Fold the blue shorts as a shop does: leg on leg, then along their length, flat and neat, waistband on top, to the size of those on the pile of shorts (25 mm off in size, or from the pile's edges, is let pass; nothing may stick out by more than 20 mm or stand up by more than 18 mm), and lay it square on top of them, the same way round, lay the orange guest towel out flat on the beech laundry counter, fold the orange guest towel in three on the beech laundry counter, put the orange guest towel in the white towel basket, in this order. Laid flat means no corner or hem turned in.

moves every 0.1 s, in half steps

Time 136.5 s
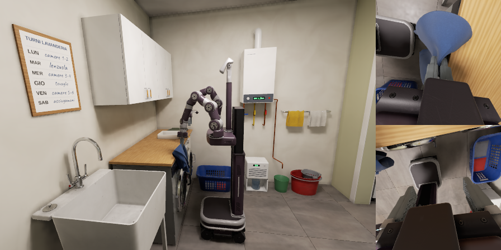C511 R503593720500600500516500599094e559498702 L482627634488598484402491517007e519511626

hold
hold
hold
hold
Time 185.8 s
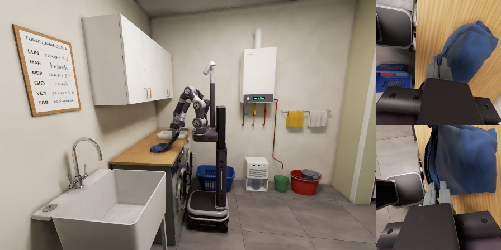C511 R469609703474584452404482520009e524504731 L460611670481598497403482519006e505499649

R466434505502498513500 L466432505501500514500
R465432506504498514500 L463432505502498515500
R463432505502500515500 L463432505502498515500
R461432505502500515500 L463432505502498515500
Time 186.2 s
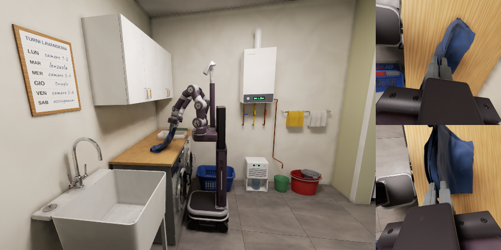C511 R461595705467582453406472518009e530500730 L452597671472596499406472518006e512495644

R462432506501500514500 L465432506502500515500
R465434506501498514500 L466434505502500513500
R469434505502498515500 L469434505502498513500
R473436503504500514500 L475434504502498515500
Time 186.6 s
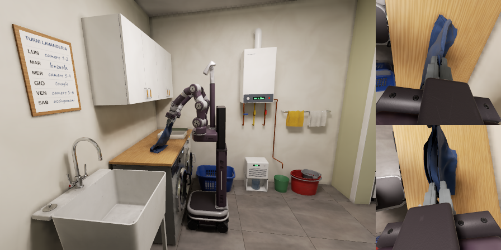C511 R453582706459579454409462517009e534497730 L445583672463593500409463517006e517494641

R480438501504500514500 L482436502502500515500
R489440501502500515500 L487438502502500515500
R494440500501500514500 L494440500502498515500
R500440500502498513500 L500440500502498513500
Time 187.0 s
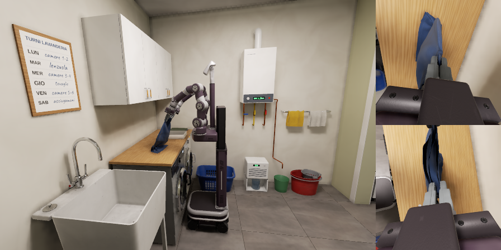C511 R450569707451575455413453516009e540495730 L441571673453588502413453515006e523493638

R503442500502498510500 L504440498502500510500
R504442498502500510500 L504440498502500510500
R504440498502500510500 L506440500501500511500
R507440498501498511500 L508442497501498511500
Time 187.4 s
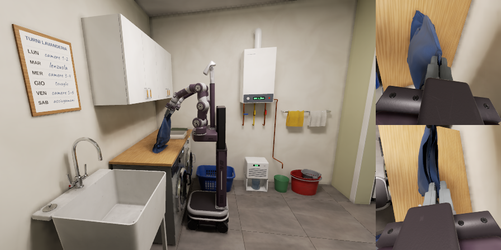C511 R451557706446572457417447515009e547493730 L442558673446584503417446515006e529493634

R508442500501498511500 L510442498502498510500
R508444500502500510500 L510440498502500510500
R507444498502500510500 L510442498502500510500
R508446497502500510500 L510446498502500510500
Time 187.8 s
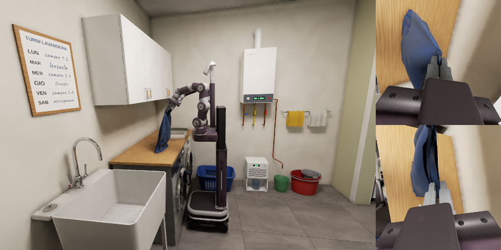C511 R452545706441569457421441513009e554493730 L444546672440580504421440513006e534493630

R508448497501498511500 L508450500502498510500
R507452498501498511500 L507452498501498511500
R506456500502500510500 L507454498501500511500
R507460498502500510500 L507460498502500510500
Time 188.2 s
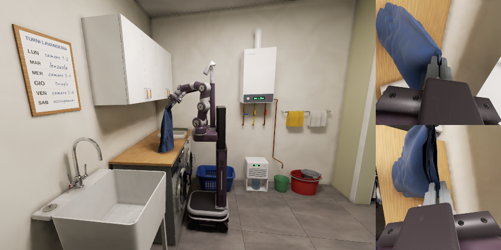C511 R453536706437565457425435512009e559494730 L445538672435576504425435513006e537493626

R507464498502500510500 L507464498502498510500
R506470500501498511500 L506470500503498511500
R503478500500498508500 L503478500502500510500
hold
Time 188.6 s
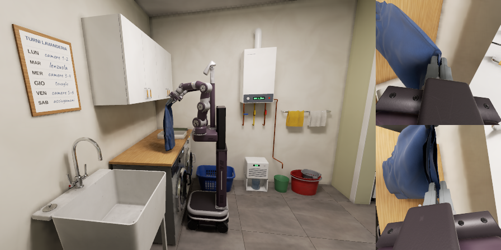C511 R455529706433560458430430511009e563494730 L447531672429571505430429511006e539494624

L500496500
hold
R500498500
hold
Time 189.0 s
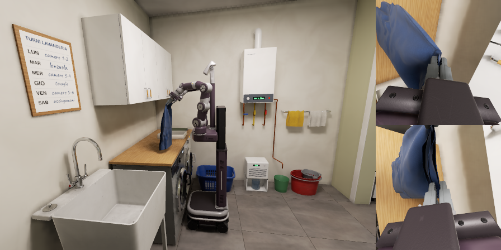C511 R455529706433560458430430511009e563494730 L447530672429570505430429511006e539494624

hold
hold
hold
hold
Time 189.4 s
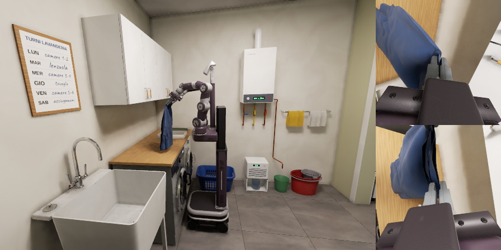C511 R455529706433560458430429511009e563494730 L447530672429570505430429511006e539494624

hold
hold
hold
hold
